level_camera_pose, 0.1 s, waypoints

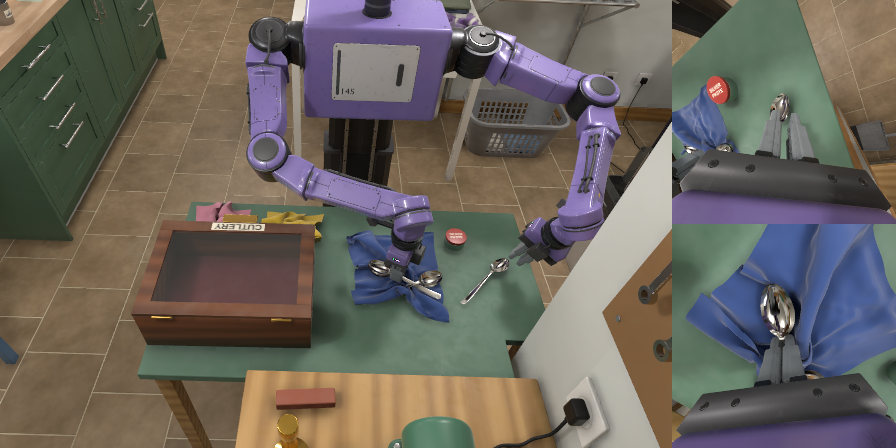R 184 907 679, -1 100 0, 46 1 89, 6. L 471 861 707, -23 93 30, 76 36 -54, 14. Base. Camera 931, 3 73 68, 100 -4 0
R546727420499600500546501589006 L618715427477593530576536446014 B500500500

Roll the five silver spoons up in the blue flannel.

R544726421500600500547500588004 L618715427477593529576536446014
